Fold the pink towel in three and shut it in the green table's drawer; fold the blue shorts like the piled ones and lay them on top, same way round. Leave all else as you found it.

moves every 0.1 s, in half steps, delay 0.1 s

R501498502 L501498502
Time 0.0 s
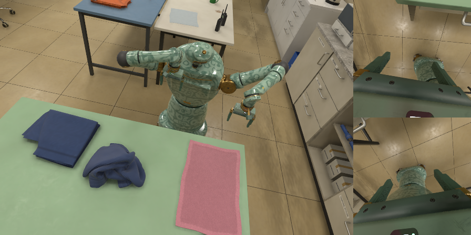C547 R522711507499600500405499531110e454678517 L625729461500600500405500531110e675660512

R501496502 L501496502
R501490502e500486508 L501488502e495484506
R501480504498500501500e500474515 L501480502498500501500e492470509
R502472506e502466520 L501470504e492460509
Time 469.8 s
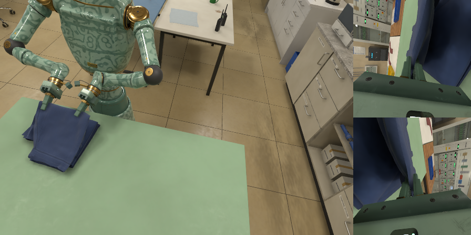C547 R370706434486543411491410458008e313677513 L409705428461543418509590543008e496656458

R506522519496500501500 L504524520496500501500
R503524518496500499500 L503524518496500501500
R503522518496500499500 L503524518496500501500
R503524518496500501500 L504524520496500501500
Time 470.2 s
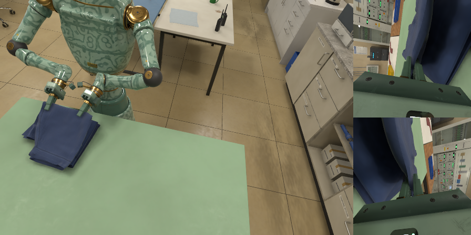C547 R371711438486540410491409460008e313679516 L410710432461540417509591540008e496660460

R505522517496500501500 L505522517e496514507
R504520513 L505520515498502501500e495510504
R503518510498500501500 L501518512498502501500e495510506
R503516510 L501516510498500501500e496512507
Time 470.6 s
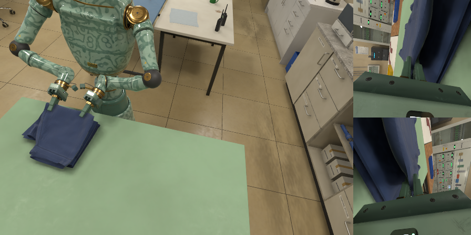C547 R372716441486538409491408462008e314682519 L410715436461539416509592538008e495664462

R503514510498500501500 L503516510498500501500
R501516510 L503516510
R502516508498500501500 L503516510498500501500
R502510506
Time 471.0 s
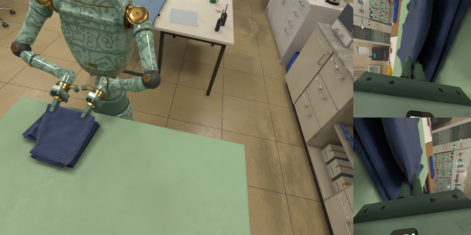C547 R372720443486538408492407463008e315683520 L411719437461538416508592537008e494666463

L501502504
hold
hold
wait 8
R499500504 L499500504
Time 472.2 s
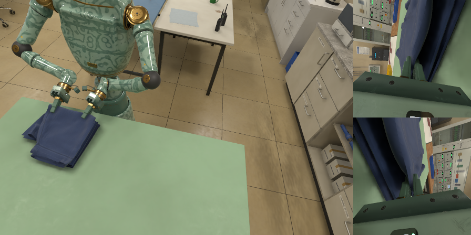C547 R372721444486537408492407464008e316683521 L411720438461537416508593537008e494667464

R498502509 L498502509
R498504509 L498504509
R498504509 L498504509498502501500
R498504509 L498502509
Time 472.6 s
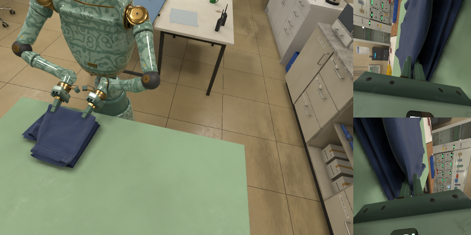C547 R372722445486537408492407464008e315684521 L411721439461537416508593537008e494668465

R498502509 L498502509
R500500506 L500500506
hold
hold
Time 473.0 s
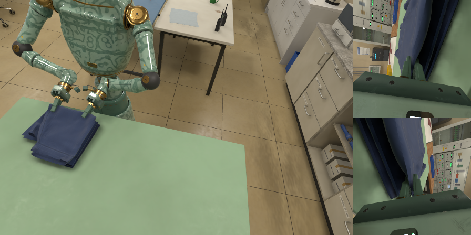C547 R372723446486537408492407464008e315684522 L410722441460536416508593536008e494669465

hold
R500496500500500500510 L500496500500500500503
R499492498500500500514 L499492498500500500514
R499490498e495492491 L499490498
R499488498500500500511e495492491 L499490496500500500511
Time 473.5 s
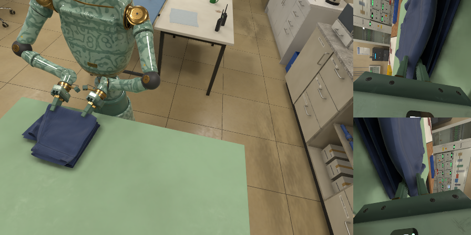C547 R372722446486537408492407463022e315684522 L410721440460537416508593536022e494669465

R499488496 L499490496
R499490496500500500511 L499490496500500500511
R499490496 L499490498
R499490498 L499490498
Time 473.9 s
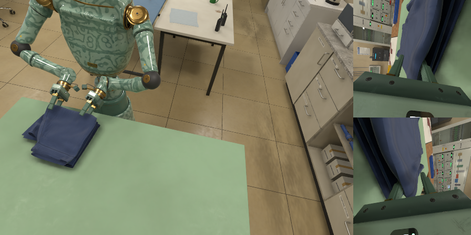C547 R372720445486538408492407463044e314683521 L410719439460537416508593537044e494668464

L501492498
L500496500
R502498508 L502500508
R503500516 L503500516
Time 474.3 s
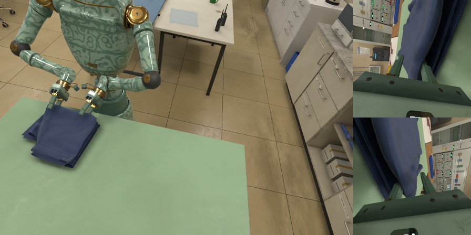C547 R372719445486537408492407463044e314682521 L410718439460537416508593537044e494667464

R504500520 L504500520e501504502
R504500520 L504500522
R506500519 L504500520
R506500519 L506500519
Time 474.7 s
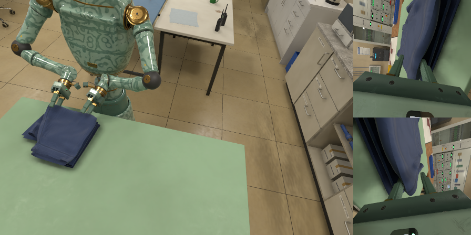C547 R372719449486537408492407463044e314683523 L411718443460537416508593537044e495668465

R506500519 L506500519
R504500520 L504500520
R504500520 L504500520
R504500520 L504500520
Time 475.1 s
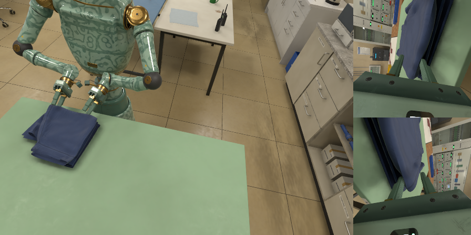C547 R373719453486537408492407463044e314685525 L412718447460537416508593537044e496670467

R504500520 L504500520
R504498520 L504498520
R506494519 L504492520502500499500
R506488521502498499500 L504488522504500499500e502500501
